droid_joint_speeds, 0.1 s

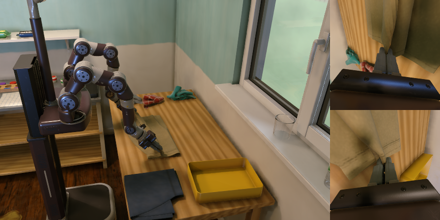R joints 4 32 66 78 1 -42 87, 507 -225 57, 71 -7 -70, 70 -3 71, 9. L joints 3 27 64 101 0 -57 84, 425 211 79, 70 4 -71, -71 7 -70, 5. Torso joints 733. Base. Camera 213 -1562 1074, 21 85 -49, 97 -23 1

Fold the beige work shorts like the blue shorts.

[-0.02, -0.12, -0.11, 0.04, 0.02, 0.19, -0.01, 0.95, -0.06, -0.25, -0.28, 0.10, 0.05, 0.43, 0.01, 1.00, 0.000, 0.000, 0.000, 0.00]
